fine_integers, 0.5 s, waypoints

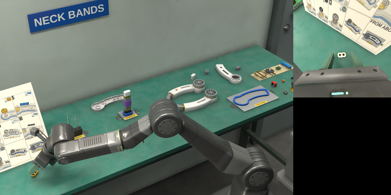R 494 699 847, 45 40 -80, 67 -74 0, 52. Base. Camera -733 936 1974, 71 -42 -57, -51 -86 0
49361,69859,84694,-25950,-9980,-8677,5230,0,0,0

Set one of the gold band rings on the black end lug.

49935,70540,81933,-25952,-9980,-8675,5230,0,6,-5
